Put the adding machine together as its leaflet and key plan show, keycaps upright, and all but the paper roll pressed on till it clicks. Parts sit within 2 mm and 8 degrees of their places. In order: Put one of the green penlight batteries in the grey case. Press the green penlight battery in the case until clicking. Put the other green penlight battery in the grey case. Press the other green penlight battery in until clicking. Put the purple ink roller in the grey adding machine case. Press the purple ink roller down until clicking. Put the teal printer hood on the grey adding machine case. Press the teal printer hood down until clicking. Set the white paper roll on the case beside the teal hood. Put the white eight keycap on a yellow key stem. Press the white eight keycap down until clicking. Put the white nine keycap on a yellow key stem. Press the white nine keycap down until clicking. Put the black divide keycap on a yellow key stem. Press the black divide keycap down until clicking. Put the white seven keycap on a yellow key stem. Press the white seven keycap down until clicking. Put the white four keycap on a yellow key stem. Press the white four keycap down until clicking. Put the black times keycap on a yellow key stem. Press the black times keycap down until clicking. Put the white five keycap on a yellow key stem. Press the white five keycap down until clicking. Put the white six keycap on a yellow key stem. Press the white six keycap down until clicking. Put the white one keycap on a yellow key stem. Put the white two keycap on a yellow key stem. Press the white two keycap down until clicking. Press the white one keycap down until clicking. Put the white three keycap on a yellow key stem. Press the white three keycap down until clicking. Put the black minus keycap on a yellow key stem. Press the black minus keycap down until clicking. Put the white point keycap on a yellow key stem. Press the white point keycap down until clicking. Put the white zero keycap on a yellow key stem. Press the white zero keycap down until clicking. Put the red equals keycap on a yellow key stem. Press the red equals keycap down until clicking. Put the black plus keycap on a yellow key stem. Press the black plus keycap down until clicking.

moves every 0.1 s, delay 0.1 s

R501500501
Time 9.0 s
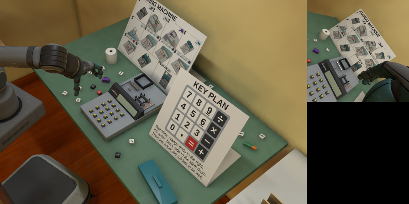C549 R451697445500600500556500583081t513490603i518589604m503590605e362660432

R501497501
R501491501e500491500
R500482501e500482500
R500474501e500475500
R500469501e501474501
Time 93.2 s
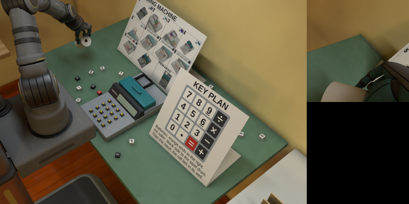C549 R424744559479598505567511573028t512510604i512565605m505536554e404645478

R483500494515509519500
R491500497508505511500
R497500498
hold
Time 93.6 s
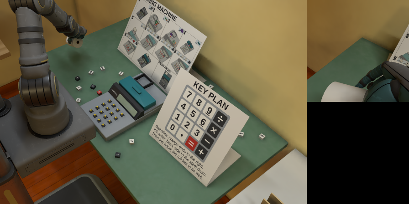C549 R417743558460588525572514568029t512510604i512565605m505537553e411641475

hold
hold
B501498500
B504492500
B508483500
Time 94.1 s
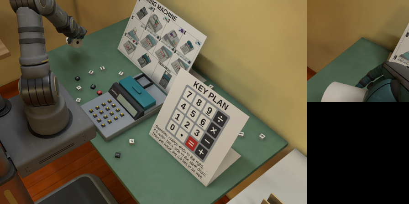C549 R417743558459588525572514568029t512510604i512565605m505537553e412641475

B512474500
B517465500
B521458500
B524451500
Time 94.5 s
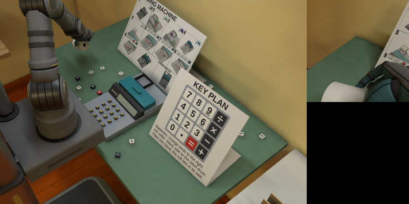C549 R427743553459588525572514568029t512510604i512565605m505537553e422641469

B526446500
B528442500
B530439500
B531437501
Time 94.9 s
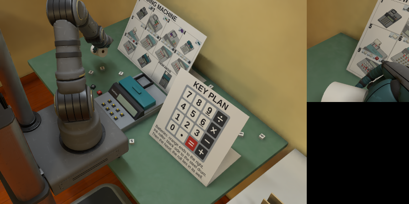C549 R449743542459588525572514568029t512510604i512565605m505537553e444641459

B531436501
B530437500
B529440500
B527445500
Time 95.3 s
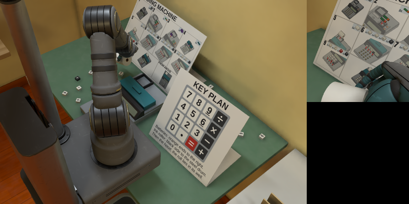C549 R476743528459588525572514568029t512510604i512565605m505537553e471641445

B524450500
B521456500
B518463500
B514471500
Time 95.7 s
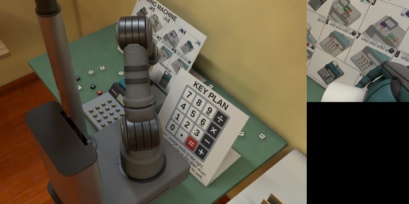C549 R498743518459587525572514568029t512510604i512565605m505537553e492641435

B510480500
B505489500
hold
hold
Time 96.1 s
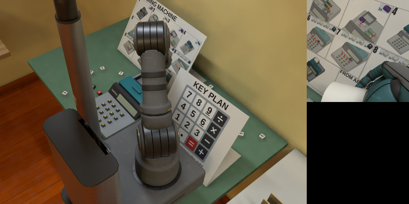C549 R507743513459587525572514568029t512510604i512565605m505537553e501641430

hold
hold
hold
R494502498501501502500
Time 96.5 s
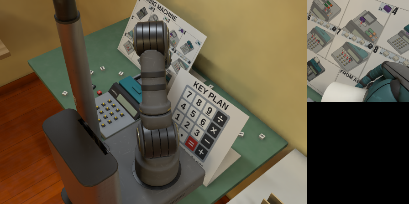C549 R507743513459588525572514568029t512510604i512565605m505537553e501641430

R487506498504503504500t500522496m500501500
R479511496510507511500
R475513495515510516500
R478512494515511516500
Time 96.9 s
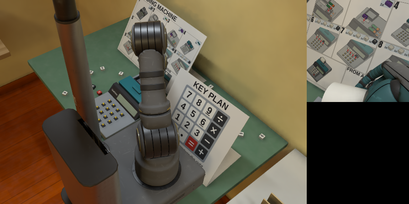C549 R501746513454582534574515565029t511510604i512565605m505538553e500642431

R483509495511508512500
R490505497506505507500
hold
hold
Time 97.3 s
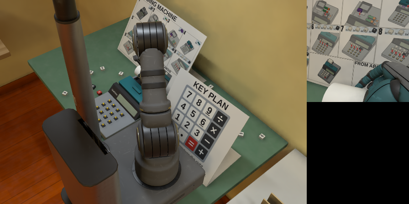C549 R495749512447570548578517560029t511510604i512565605m505538553e500645434

hold
R502504500502501501500
R502509500504502503500t503522496
R502511500
R501509500
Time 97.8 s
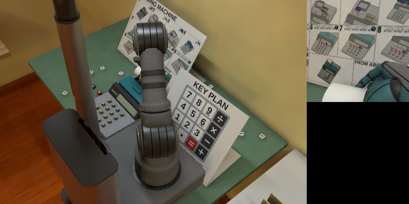C549 R495750512447568551579517559029t511510604i512565605m505538553e501646436

R501508500
R501508499500501500500
R501508499
R501507499
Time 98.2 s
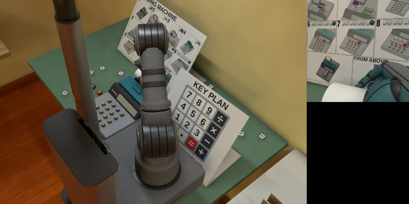C549 R495754512446566552579517559029t511510604i512565605m505538553e501649439

hold
hold
hold
Rt502517498i502484497
Rt501506500i501495500
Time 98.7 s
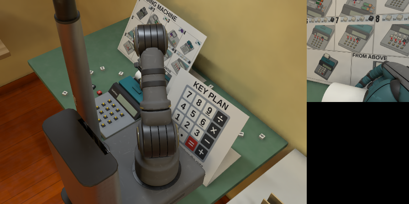C549 R495756512447567552579517558029t511510604i512565605m505538553e501650440

Rt500499500i500501500
Rt500499500i500501500
Rt500498500i500502500
Rt500498500i500502500
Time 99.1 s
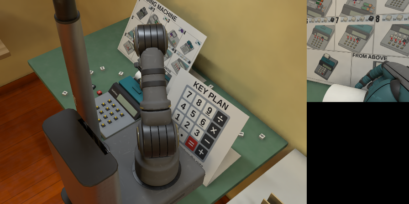C549 R495756512447567552579517558032t511508604i512567605m505538553e501650440

Rt500495500i500506500m500500501
Rt501497500i500506500m500499504
Rm500500505
Rt501500500m500500505
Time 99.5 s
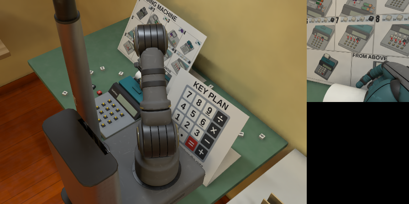C549 R495756512447567552579517558038t511504605i512572605m505537555e501650440

R501499500m500500505
R501494501500499500500m500499504
R502487505499497499500m500499503
R502477521496491495500m500499502
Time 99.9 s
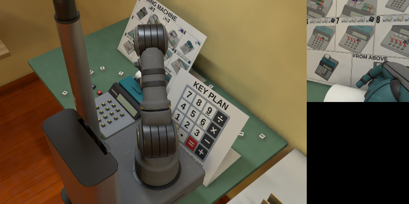C549 R495755513447567552579517559038t512505605i512573605m505537561e501650440

R503471535493485491500
R503476530494487492500e504495495
R503487515e497498498
R497494510498494496500t500504500i500496500e492501501
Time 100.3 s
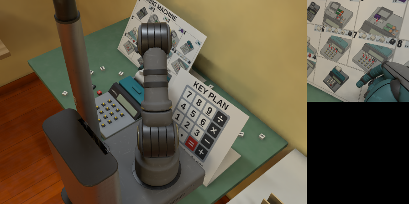C549 R496747522446574539571515569038t512505605i512574605m505536562e503647437

R484493523494485488500t500509500i500490500
R467491533490476480500t500511500i500488500
R447494528488474474500t500510500i500489500
R432499513490477474500t500508500i500494500
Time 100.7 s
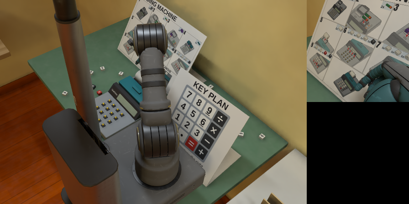C549 R488745530453585522558511581024t512513605i512564605m505536562e500649439

R423504496492482476500t501501500i501496500
R422507485495488479500t500499500i500499500e440518488
R423509477496492482500t500499500i500499500e443520483
R425510473497495485500t501508498i501492498m500500499
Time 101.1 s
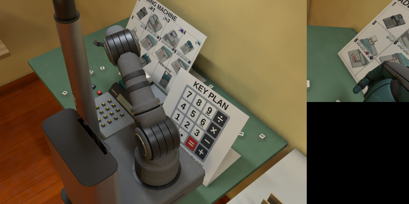C549 R462747528477597505542505591019t513516605i513559605m505536562e481655438

R427512469498497487500t500501500i500499500m500501500
R428514467498499489500t500502500i500501500
R430516466499500491500m500500501
R433518466499501493500
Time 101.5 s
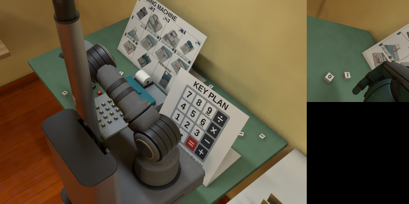C549 R435752517493600501539501592016t513519604i513558605m505537562e464664431

R437520467499502495500e478540494
R446519472499502496500e488541502
R462515481499502498500e494536505
R478510489e498525505
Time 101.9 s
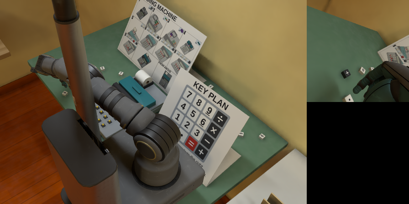C549 R413759506500600500541500591016t513519604i513559605m505536563e455678429

R491505494500501501500
R498501498
hold
hold
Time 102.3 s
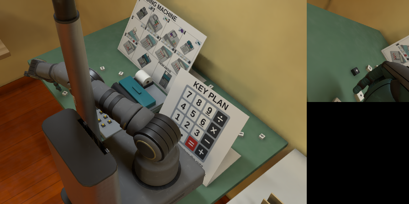C549 R409761504500600500543500590016t513519604i513559605m505536563e454684430

R501510501
R501521501
R501525501
R501521500
R501514500
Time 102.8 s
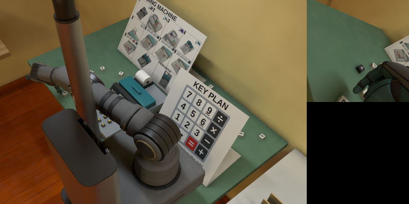C549 R409767505500600500543500590016t513519604i513559605m505536563e454689430

R502509500t500503500i500498500
R502504500t500506500i500496500
R501501500i500496500
R501500500t500505500i500495500
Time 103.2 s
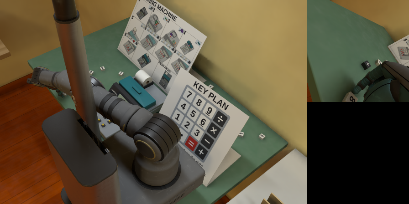C549 R409771505500600500543500591013t513521604i513557605m505536563e454693431

Rt500504500i500495500
Rt500504500i500495500
Rt500501499i500498499
Rt500505498i501495498m500500499
Rt501509497i502491497m500500497
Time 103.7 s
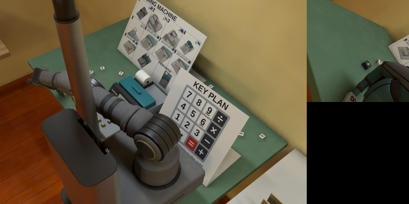C549 R409771505500600500542500591007t513525605i513553606m505536563e454694431

Rt501511497i502490497
R502498499i501491497m500500497
R503493499m500500497
R505485500500497500500
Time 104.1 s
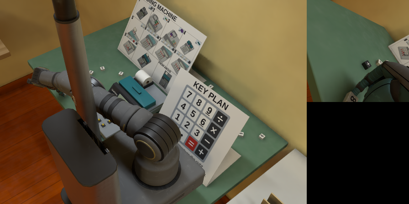C549 R409772505500600500543500591005t513526604i514552605m505537560e454693431

R514474501500489500500m500500497
R525466501500480500500
R540465498500470500500
R551469494500463500500m500500498
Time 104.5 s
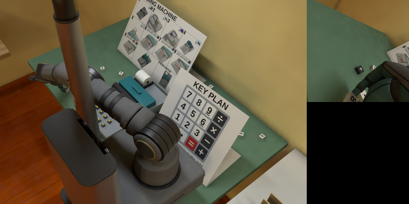C549 R413764505500600500531500595005t513526604i513552605m506537556e455678430

R562477487499457499500
R568483479499454499500
R570491470499455499500m500501498
R569499464499459500500
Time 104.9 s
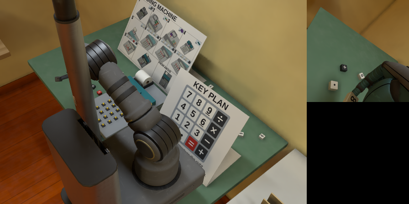C549 R433754502500600501481499598005t513526604i513552605m506537555e467653426

R563507460498468500500
R557513461498478500500
R544513469499488500500
R530512479
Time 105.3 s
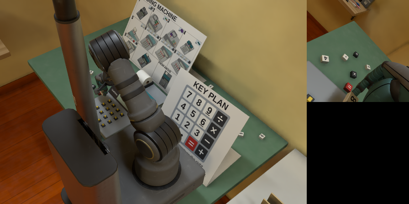C549 R455755489500600500442500581006t513526604i513552605m506538553e475645423

R516508489
hold
hold
hold
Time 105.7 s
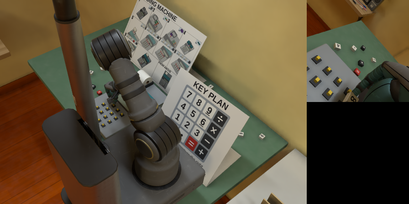C549 R463758483500600500438500579006t513526604i513552605m506538553e476645423

R502504499
R502508498501500499500
R502510499
R501508499
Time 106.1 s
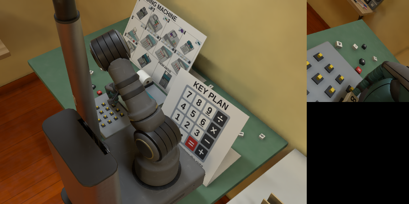C549 R463760483501600501438500579006t513526604i513552605m506538553e475646424

R501505500
R501503500
R501502500
hold
